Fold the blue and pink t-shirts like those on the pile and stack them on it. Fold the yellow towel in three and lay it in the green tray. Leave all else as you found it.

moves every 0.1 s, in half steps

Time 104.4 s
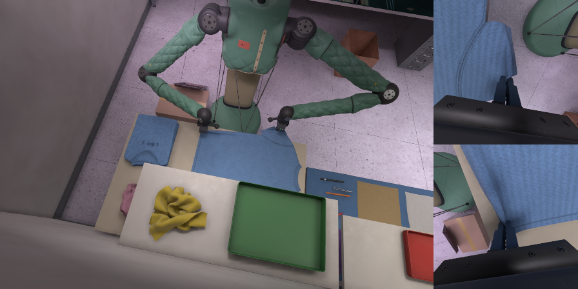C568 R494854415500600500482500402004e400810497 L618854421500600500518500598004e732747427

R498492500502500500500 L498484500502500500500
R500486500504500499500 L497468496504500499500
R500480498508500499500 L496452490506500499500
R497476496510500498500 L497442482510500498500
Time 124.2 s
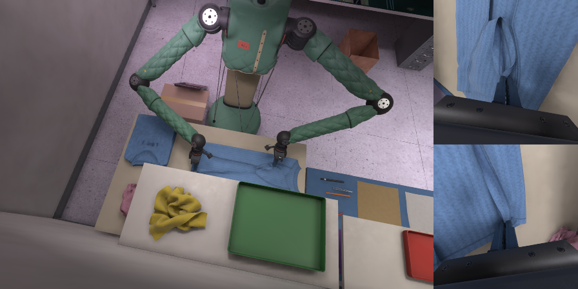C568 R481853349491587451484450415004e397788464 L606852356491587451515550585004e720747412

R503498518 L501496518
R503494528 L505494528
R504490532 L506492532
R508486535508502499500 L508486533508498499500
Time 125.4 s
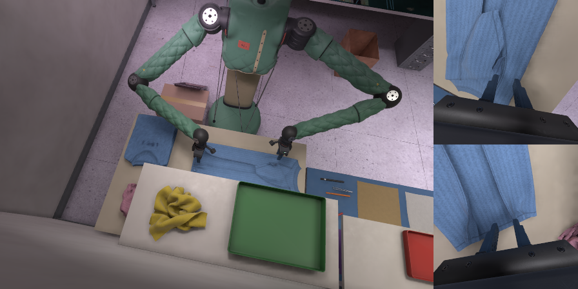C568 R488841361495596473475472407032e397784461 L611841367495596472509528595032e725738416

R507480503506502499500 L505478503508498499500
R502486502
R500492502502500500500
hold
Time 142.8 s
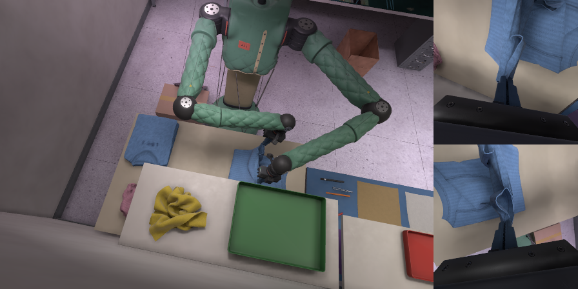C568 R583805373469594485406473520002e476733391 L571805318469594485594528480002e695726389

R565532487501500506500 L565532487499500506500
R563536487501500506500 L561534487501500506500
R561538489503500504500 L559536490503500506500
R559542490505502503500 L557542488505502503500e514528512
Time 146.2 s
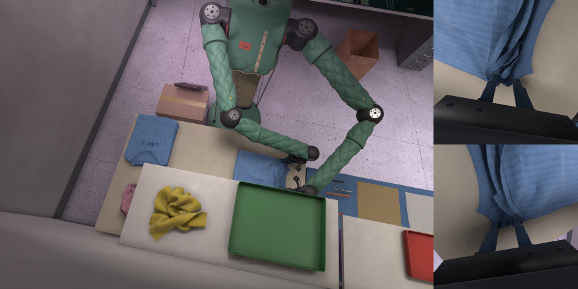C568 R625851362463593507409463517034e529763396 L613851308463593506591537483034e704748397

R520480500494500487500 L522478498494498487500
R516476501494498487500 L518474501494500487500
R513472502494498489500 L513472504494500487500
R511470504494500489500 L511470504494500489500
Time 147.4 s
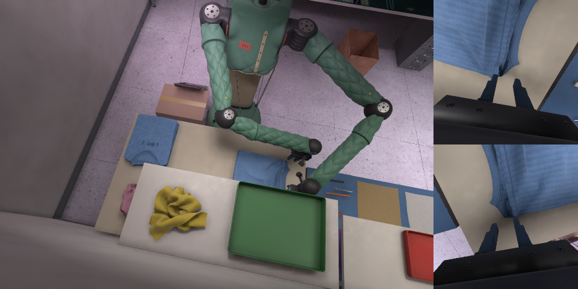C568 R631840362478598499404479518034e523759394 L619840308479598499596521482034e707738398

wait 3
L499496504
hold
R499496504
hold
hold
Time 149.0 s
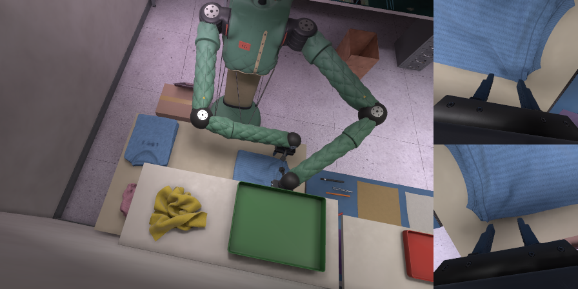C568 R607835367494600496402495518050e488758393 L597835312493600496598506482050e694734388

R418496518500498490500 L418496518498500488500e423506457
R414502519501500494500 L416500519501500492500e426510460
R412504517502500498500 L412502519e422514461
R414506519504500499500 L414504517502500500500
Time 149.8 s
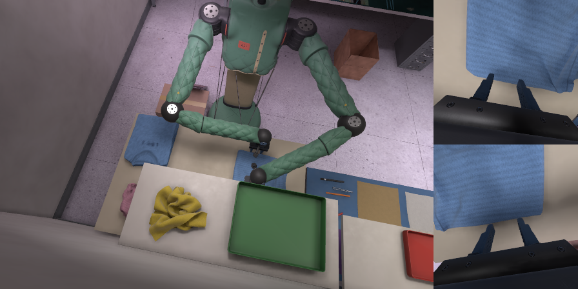C568 R573839374500600498402500518050e452759402 L563839319500600498598500482050e667737375

R420526516 L416524519502500500500
R426526517 L422526516e415530478
R440524515502500500500 L433524514502500500500
R457518512 L453516510
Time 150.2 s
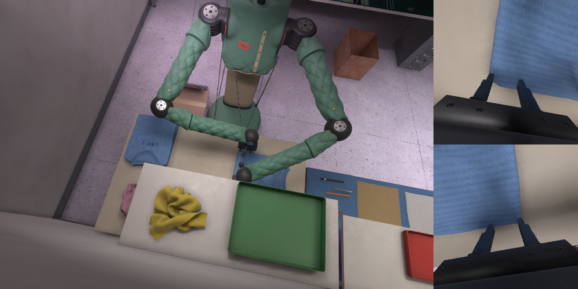C568 R558845377501600499402501518050e439762409 L547845322500600499598500482050e653741372

R477508506 L477506506
R492502503500500502500 L492500503
hold
hold
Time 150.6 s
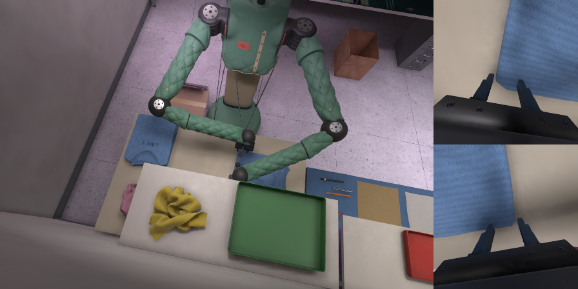C568 R555846377500600500402500518050e437762410 L544846322500600500598500482050e651742371

hold
R498496502
hold
L500498500
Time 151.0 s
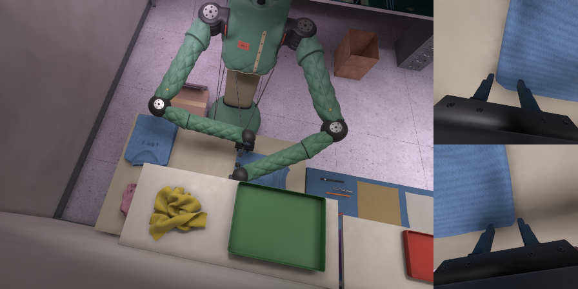C568 R555846377500600500402500518050e437762410 L544846322500600500598500482050e651742371

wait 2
L500496502
hold
R498500500499500496500 L498498502499500496500
R496506499498500490500 L496504503498500490500
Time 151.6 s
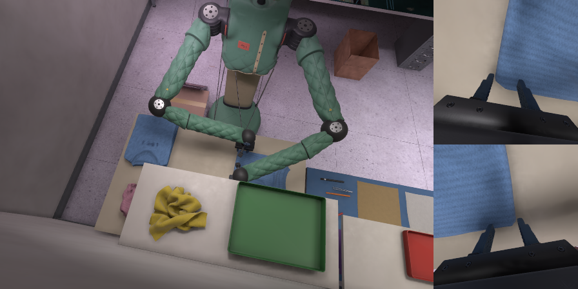C568 R555846377501600500402501518050e437762411 L544847322501600499598499482050e650742371

R495514497497500484500 L494514501497500484500
R497524496497500480500e474528525 L496522501497500480500
R497530496497500482500e479526522 L498530500497500482500
R498536500 L498534500
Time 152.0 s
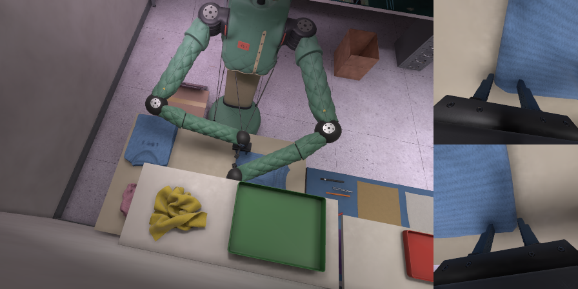C568 R555851376513599498402513518050e432766415 L543851322512599498598487482050e642742369

R501534504 L500534502
R503528504 L503528504
R502514502 L503514504
L500506502
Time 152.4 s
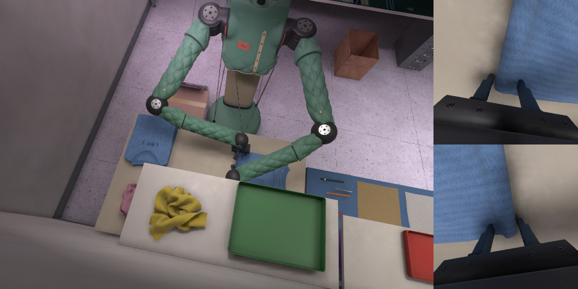C568 R555857376514599498403514518050e432770416 L543857322514599497597486482050e640745370

L500502502
hold
R500504502500500500500
hold
R500504502500500500460 L500502502500500500460
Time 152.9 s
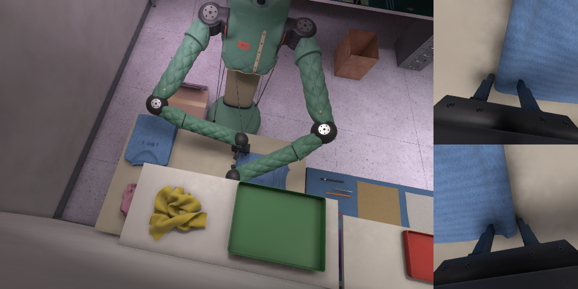C568 R555857376514599498403514518050e432770416 L543857322514599497597486482050e640746370

R500504502500500500460 L500502502500500500460
R500504502500500500460 L500502502500500500460
R499504504500500502490 L500502502500500500460
R497508505500500502495 L498504502500500502490
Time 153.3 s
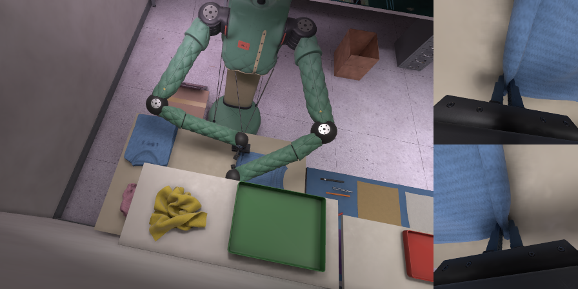C568 R555856376514599497403515518015e432770416 L543857322514599497597486482008e640745369

R499508504500500502493 L500506502500500502495
R501506504502500502493
R499508504502500502495 L500504502500500500495
R499508504500500502495
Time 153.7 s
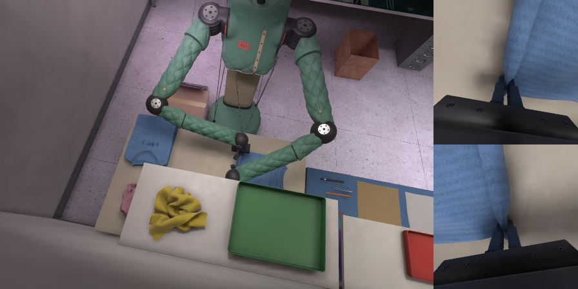C568 R555856376514599498403515518010e432770416 L543857322514599497597486482008e639746369

R499508504500500502495
hold
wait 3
R501492504500502500500 L506488501
R505474505500504500500 L511470502500502502500
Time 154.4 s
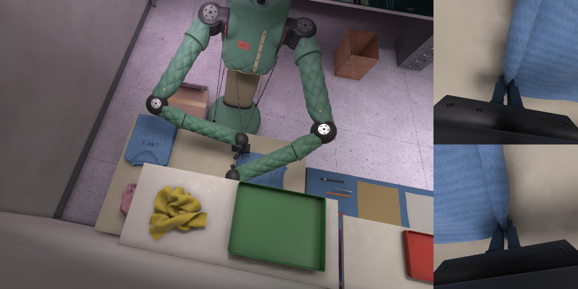C568 R555856376514599497403515518008e432769416 L543856322514599497597486482008e640745369

R511448506 L515444504
R516424507 L519422507500502500500
R517412507e507456481 L523410506
R518414509500498502500e509458480 L524414508500498500500
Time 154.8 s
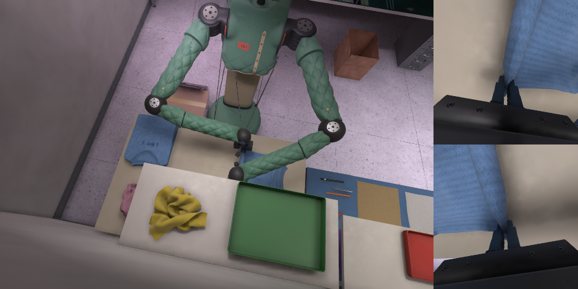C568 R557843377514599497403515519008e432763414 L547843322514599497597486481008e647737370

R520418509500496502500e511466482 L525418506500496500500
R522422508e517468481 L527422505500496500500
R525422506500496500500 L532422507500496500500
R528424509502496502500 L534424508500496502500e532466507
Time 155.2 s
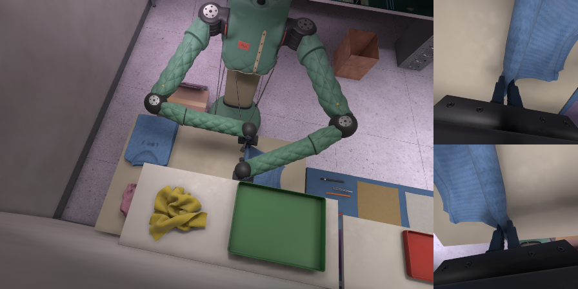C568 R562827378513599497402514517008e434755410 L553827323513599497598487483008e655728371

R530424511502496502500e516484485 L538424510500496502500e534466510
R533426513501496504500e528468477 L540424509500496502500e535470514
R535428514501496504500e534458472 L543426511502496502500e541474513
R535426512501494504500 L543426511501494504500e541478515
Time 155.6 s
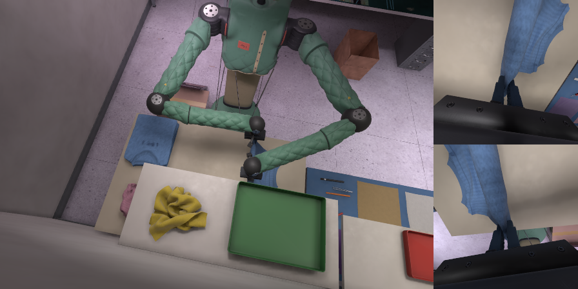C568 R569812380511599498402512514008e440747405 L561812325511599498598488486008e666719375

R531426515501494504500 L541426513501494504500e542476517
R525424516501494504500 L537426514501494504500
R522424519501494504500 L533424517503494504500
R517422517501492504500 L529420517501492504500
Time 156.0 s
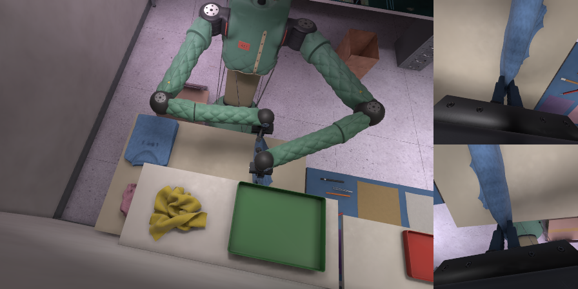C568 R575797383509600499401509510008e446738401 L569797327508600499599492490008e677713379

R512422520501492506500 L528422520501490504500
R506422521501490506500 L524422522501490506500
R500422522501488506500 L524422522501488506500e530476519
R496422523499484506500 L524422522501484506500e528474520
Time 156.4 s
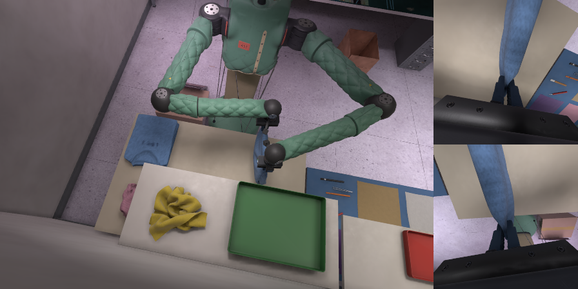C568 R576781386505600500400505503008e449728399 L575782331504600500600496497008e686707385

R492422526499480506500 L526422524501482506500e532476523
R488424524499478506500 L529424525499478506500
R479430520501476506500 L526430524499474504500
R468434514501472504500 L522432523500470502500
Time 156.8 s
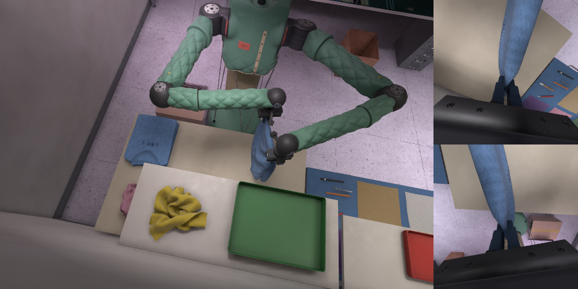C568 R574766391501600500401501488008e449718399 L581766335500600499599500512008e695701391

R453446510500470502500 L512446522502470500500
R441454508500468500500 L502454524502468500500
R434464507500466500500 L492464526500468500500
R432470506502468500500 L490468526500468500500e492482499
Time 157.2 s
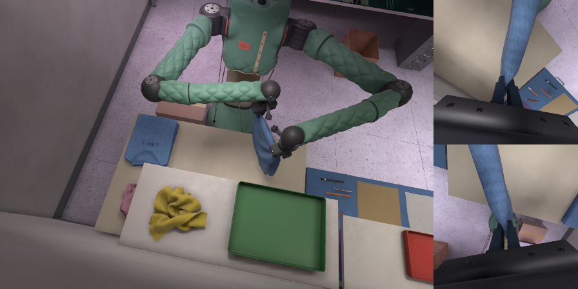C568 R563757392500600500406500466008e439715404 L583757340500600500594500534008e697697394

R432474504500468500500 L488472526500468500500
R433478500500468500500 L486478527500468500500
R445484499500474500500 L486484525500474500500
R459488499500480500500 L489488518500480500500
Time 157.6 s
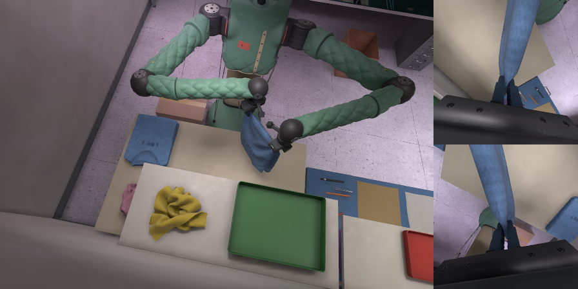C568 R550753392500600500415501447008e428715411 L580753344500600500585500553008e697694394

R478494500 L493492509
L497496505500496500500
hold
hold
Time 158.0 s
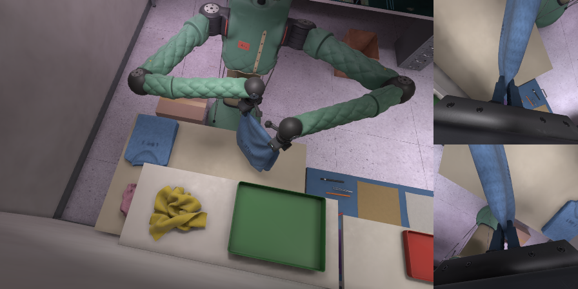C568 R548753391500600500418500443008e425715412 L580753345500600500582500557008e697693394

hold
hold
R497496505500498500500 L497496505
L495496505
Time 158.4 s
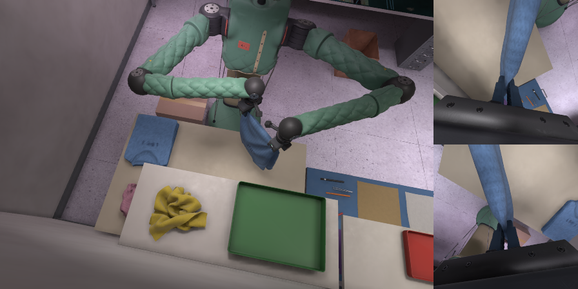C568 R548753391500600500418500443008e425715413 L579753345500600500582500557008e696693394

R498498502
hold
hold
hold
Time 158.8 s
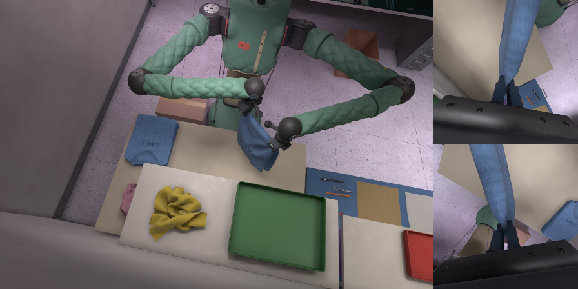C568 R548753391500600500418500443008e425715413 L579753346500600500582500557008e696693394

hold
hold
hold
hold
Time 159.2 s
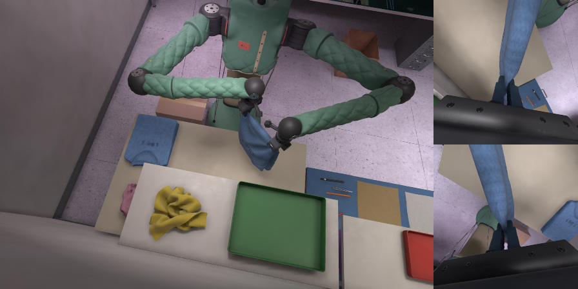C568 R548753391500600500418500443008e425715413 L579753346500600500582500557008e696693394

hold
hold
hold
hold
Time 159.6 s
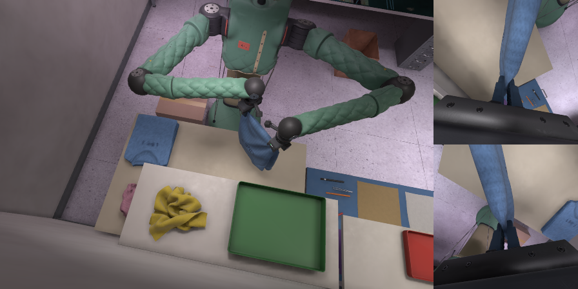C568 R548753391500600500418500443008e425715413 L579753346500600500582500557008e696693394

hold
hold
hold
hold
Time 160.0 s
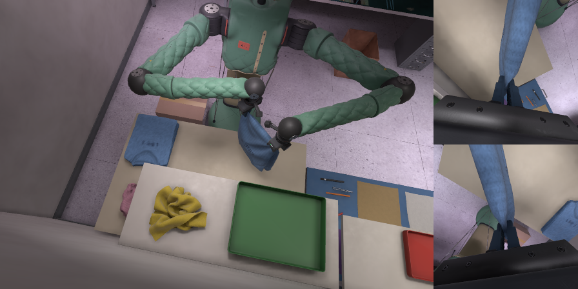C568 R548753391500600500418500443008e425715413 L579753346500600500582500557008e696693394

hold
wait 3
B500500499
B500500491
B500500478
